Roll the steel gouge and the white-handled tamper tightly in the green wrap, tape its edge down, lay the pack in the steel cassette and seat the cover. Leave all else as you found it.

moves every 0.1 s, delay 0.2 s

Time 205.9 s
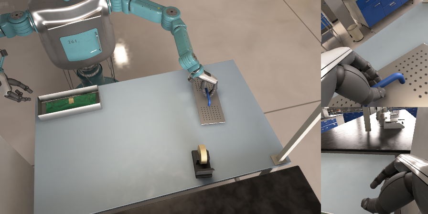C555 R359730421570571508512500401014t515527625i515567625m507544574e263707483 L560770452503597474401500489006t515466624i522445626m504446625e513718532

Lm501505498
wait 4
L500498500
hold
hold
L499492500
L497485500
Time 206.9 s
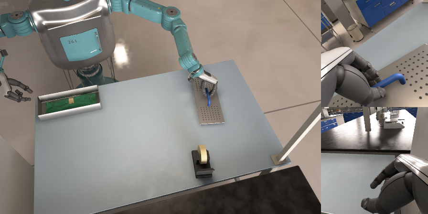C555 R359730421570571508512500401014t515527625i515567625m507544574e263707483 L560770452503597474401500489006t515466624i522445625m504446626e513718532

L488476500499503500500
L476469499499506500500
L460468499500509499500e506487514
L447470498500512499500e505487513
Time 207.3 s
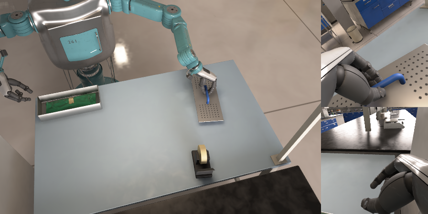C555 R359730421570571508512500401014t515527625i515567625m507544574e263707483 L555761451502596473400500493006t515466624i522445625m504446626e514715535

L440474497500514499500e504490511
L438475497499515500500e502492505
L437477497500515500500e500493500
L436478497500515500500e498492494
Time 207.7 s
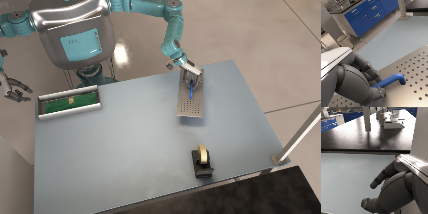C555 R359730421570571508512500401014t515527625i515567625m507544574e263708483 L531750450499596473401502512006t515466624i522445625m504446626e516711539

L435481497500516499500e497493491
L435485497499516499500e496495488
L434489496499516500500e494496483
L433494496500516500500e492497479
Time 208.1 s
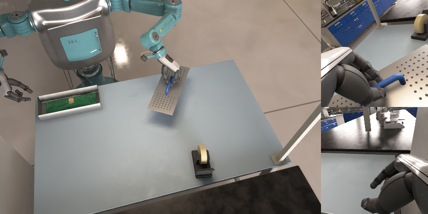C555 R359730421570571508512500401014t515527625i515567625m507544574e263707483 L505742449495596472406505533006t515466624i522445625m504446626e515708536

L433496496500516500500e489497475
L433497497499516500500e487497474
L434499497499516500500e484498471
L434500497499516500500e481499469
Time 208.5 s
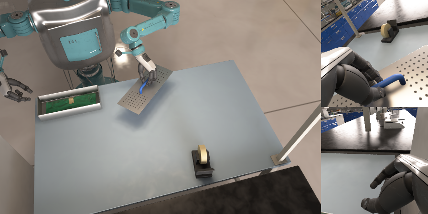C555 R359730421570571508512500401014t515527625i515567625m507544574e263707483 L477741447489596473416506553006t515466624i522445625m504446626e511707526

L434500496499516500500e478499467
L434500497499516500500e475499467
L434501497499515500500e472500467
L434502497498515500500e469500468
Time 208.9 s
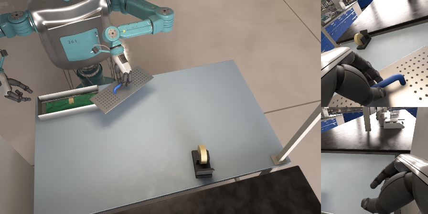C555 R359730421570571508512500401014t515527625i515567625m507544574e263708483 L449741445484596475430507571006t515466624i522445625m504446626e502706512

L435504497498516500500e467501470
L435505497499516501500e465502472
L435506496499516501500e463503474
L435506496499516500500e460504476
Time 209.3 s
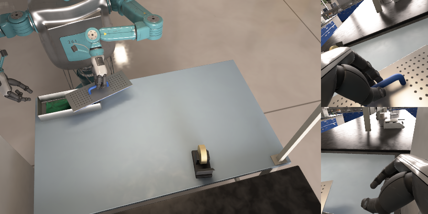C555 R359730421570571508512500401014t515527625i515567625m507544574e263708483 L421743444479595477448509585006t515466624i522445625m504446626e488707499

L437506497498515500500e459504479
L441506497498514501500e462504483
L456505498499511501500t503483494e471504489
L472503499499507501500e481502494
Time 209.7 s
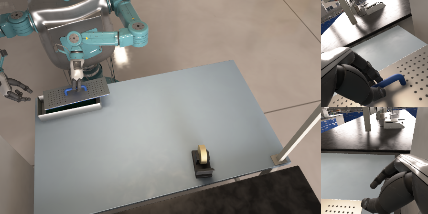C555 R359730421570571508512500401014t515527625i515567625m507544574e263708483 L395746442474595481467510594006t515466624i522445625m504446626e471708490

L487501500
hold
hold
hold
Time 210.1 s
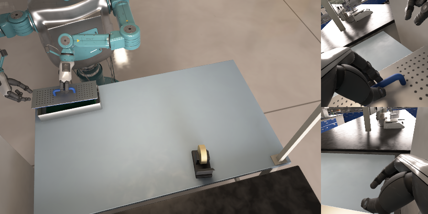C555 R359730421570571508512500401014t515527625i515567625m507544574e263707483 L387747442473594482473511596005t515466624i522445625m504446626e465709488

hold
hold
hold
hold
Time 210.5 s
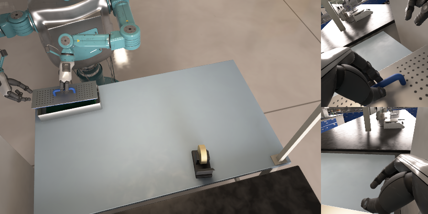C555 R359730421570571508512500401014t515527625i515567625m507544574e263707483 L387747442472594482473511596005t515466624i522445625m504446626e466709488

hold
L502505499499499500500
L502511499497497500500
L502512499
L500510500498499500500
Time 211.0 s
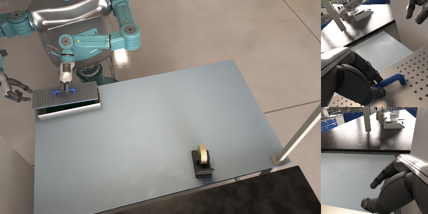C555 R359730421570571508512500401014t515527625i515567625m507544574e263707483 L388749441473594479471513595005t515466624i522445625m504446626e466711488

L501508500
L500507501
L502504501
L502502501
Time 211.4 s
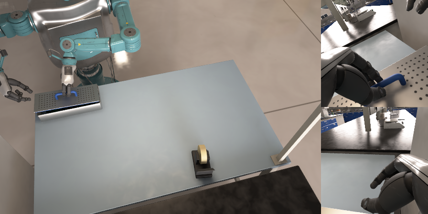C555 R359730421570571508512500401014t515527625i515567625m507544574e263707483 L388754441473594477470514594005t515466624i522445626m504446626e466713488

L503501501
L502501501500500499500
L500502500501499498500
L499503500501499497500
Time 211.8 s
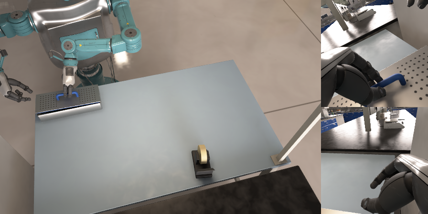C555 R359730421570571508512500401014t515527625i515567625m507544574e263707483 L389755441473594477470514594005t516466624i522445626m504446626e466714489

L499503501501500497500
L499502501
L499501502500500499500
L499500503501500499500
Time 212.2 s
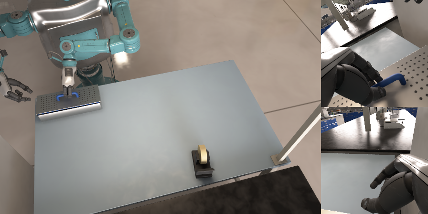C555 R359730421570571508512500401014t515527625i515567625m507544574e263707483 L388756441477595479470514594005t516466624i522445626m504446626e464714488

L500500502502500500500
L500501499504500501500
L501502498505500502500
L501502497505500502500
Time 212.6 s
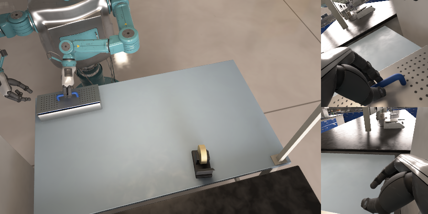C555 R359730421570570508512500401014t515527625i515567625m507544574e263707483 L388757442477596481470511595005t515466624i522445626m504445626e464714488

L501502497504500501500e500498500
L500502498504500501500e499498499
Le499499499
hold
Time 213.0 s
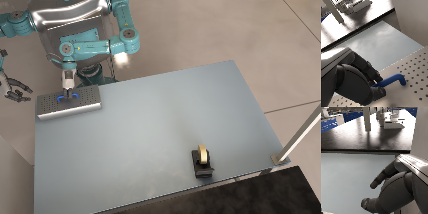C555 R359730421570571508512500401014t515527625i515567625m507544574e263707483 L388758441475596488470504595005t515466624i522445626m504446626e464714488

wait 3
L500501500t502492498i499506498m500503499
Lt500501500i500501500m500501500
Li500499500m500499500
Lt500502500i500498500m500498500
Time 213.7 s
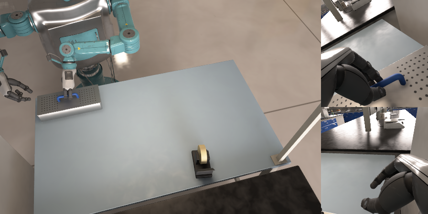C555 R359730421570571508512500401014t515527625i515567625m507544574e263708483 L388758441475596488470504595007t515467624i522444626m504445626e464714488

Lt500502500i500498500m500497500
Lt500503500i500497500m500496500
Lt500508500i500490500m500489500
Lt500509500i500488500m500488500
Lt500505500
